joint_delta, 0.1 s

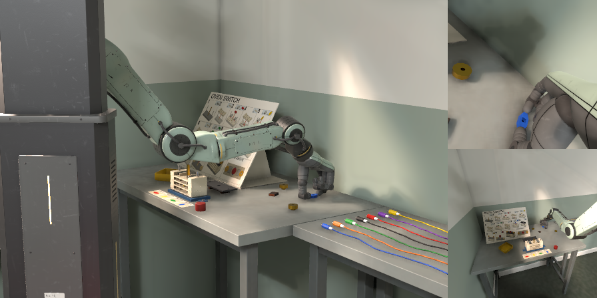R joints 64 32 66 13 -61 -22, 444 -610 -3, 2 -3 -100, 71 -71 3, 15, tips 22 32 128, 23 80 130, 8 52 83, -14 48 74. Torso joints 622. Base. Camera -1643 -489 545, 98 7 -19, 7 -100 0

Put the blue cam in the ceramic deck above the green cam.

R500500497500503500497t500501500i501497499m500500497r500500498 B500500500
